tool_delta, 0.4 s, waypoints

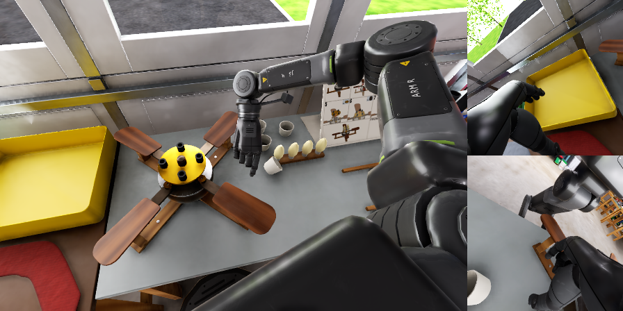R 57 509 368, 0 100 -3, -2 -3 -100, 47, tips 15 5 124, 15 89 126, 6 44 74, -10 40 66, -21 39 60. L -521 316 159, 0 100 0, 47 0 -88, 96, tips 15 12 123, 21 -106 124, 4 -106 125, -13 -107 122, -28 -104 102. Base. Head -28 52. Camera 640, 0 79 61, 100 0 0

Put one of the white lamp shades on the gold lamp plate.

R592489550502500548499t500500500i500500500m500500500r500500500l500500500 L501500500500500500500 B500500500 E501500
